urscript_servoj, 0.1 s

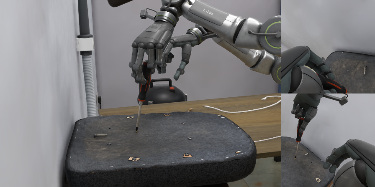R joints 48 12 81 48 -67 -18, 828 -82 375, 27 41 -87, 70 54 47, 44, tips 18 24 148, 28 86 149, 8 86 149, -12 48 79, -26 47 71. L joints 76 1 42 -29 -103 74, 876 170 409, 8 6 -99, -41 -91 -9, 19, tips 17 -37 148, 28 -72 148, 7 -76 149, -12 -50 67, -26 -49 60. Torso joints 480. Camera 677 1450 672, 16 -96 -23, -99 -15 -4
servoj([0.8337, 0.2089, 1.4085, 0.8363, -1.1754, -0.3162]) # right
rq_move(156) # right
set_thumb([0.018, 0.024, 0.148]) # right
set_index([0.028, 0.086, 0.149]) # right
set_middle([0.008, 0.086, 0.149]) # right
set_ring([-0.012, 0.048, 0.079]) # right
set_little([-0.026, 0.047, 0.071]) # right
servoj([1.3299, 0.0219, 0.7351, -0.5103, -1.7979, 1.2894]) # left
rq_move(213) # left
set_thumb([0.017, -0.037, 0.148]) # left
set_index([0.028, -0.072, 0.148]) # left
set_middle([0.007, -0.076, 0.149]) # left
set_ring([-0.012, -0.050, 0.067]) # left
set_little([-0.026, -0.049, 0.060]) # left
set_torso([0.480])

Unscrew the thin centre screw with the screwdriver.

servoj([0.8349, 0.2089, 1.4060, 0.8372, -1.1750, -0.3170]) # right
set_middle([0.008, 0.087, 0.148]) # right
set_ring([-0.012, 0.048, 0.078]) # right
set_little([-0.025, 0.047, 0.071]) # right
servoj([1.4223, 0.0121, 0.5136, -0.5035, -1.7959, 1.4861]) # left
rq_move(247) # left
set_thumb([0.020, -0.063, 0.139]) # left
set_index([0.026, -0.063, 0.146]) # left
set_middle([0.007, -0.060, 0.143]) # left
set_little([-0.025, -0.049, 0.060]) # left
